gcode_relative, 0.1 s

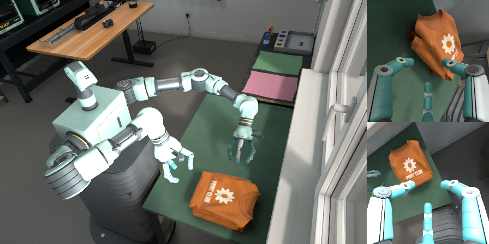R 485 -116 308, 33 1 -94, -79 -54 -28, 60, tips 0 -38 146, 33 19 146, -33 19 147. L 636 149 128, 4 -71 -70, 4 -70 71, 66, tips 0 41 147, 35 -20 146, -36 -20 146. Base. Camera 796 -624 1094, -35 64 -68, 91 40 -9

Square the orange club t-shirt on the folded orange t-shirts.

T1 G91 G1 X0.0 Y0.0 Z0.0 A0.0 B0.0 C0.0 S60.8
T2 G91 G1 X1.2 Y-0.8 Z-5.3 A-0.9 B0.3 C0.0 S70.2
